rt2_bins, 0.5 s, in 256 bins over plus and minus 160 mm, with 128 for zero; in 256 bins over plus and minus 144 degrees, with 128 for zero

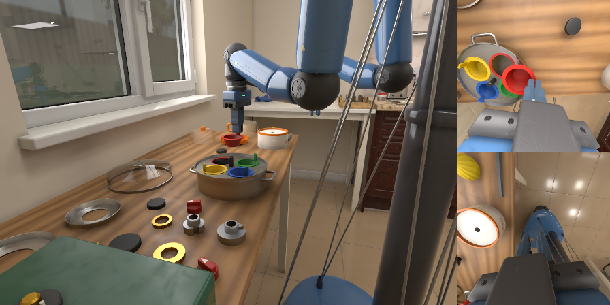R 289 -312 147, 0 0 -100, -80 -60 0, 17. L 380 104 143, 0 0 -100, 8 -100 0, 3. Base. Camera -119 745 322, 61 -73 -30, -77 -64 -3

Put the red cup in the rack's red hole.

0 128 128 128 128 128 128 210 141 178 127 128 128 173 255 128 128 128
